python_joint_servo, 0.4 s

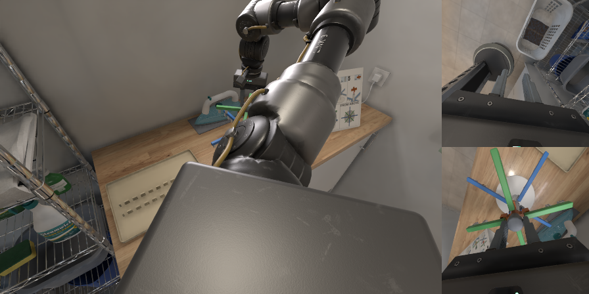R joints 47 119 -67 97 -71 17 164, 155 -734 1186, 0 0 -100, 100 2 0, 32. L joints 88 27 -114 128 -71 -16 69, 372 189 1024, 0 0 -100, 87 -50 0, 32. Torso joints 928. Head -74 46. Camera 73 -78 1625, 19 -67 -72, -96 -28 0
right.servo_j([0.816, 2.081, -1.175, 1.697, -1.236, 0.300, 2.864])
right.gripper.move(0.032)
left.servo_j([1.532, 0.463, -1.984, 2.234, -1.245, -0.286, 1.210])
left.gripper.move(0.032)
torso.move(0.928)
head.move(-1.291, 0.801)

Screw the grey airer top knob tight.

right.servo_j([0.815, 2.082, -1.177, 1.698, -1.234, 0.300, 2.856])
right.gripper.move(0.047)
left.servo_j([1.532, 0.463, -1.984, 2.233, -1.245, -0.285, 1.209])
head.move(-1.290, 0.801)
